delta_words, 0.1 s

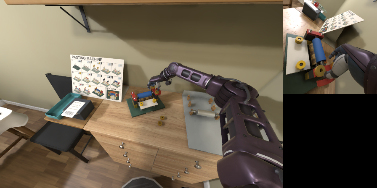R 77 411 489, -6 100 2, -90 -6 43, 31, tips 7 7 104, 13 65 105, 6 36 62, -8 34 55, -18 33 50. Base. Camera 523, 0 68 73, 100 0 0

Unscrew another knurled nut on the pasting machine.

R left 11 near 8 tipleft 1 close 10t507510500i500499500m500500500r500500500l500500500 B500500500
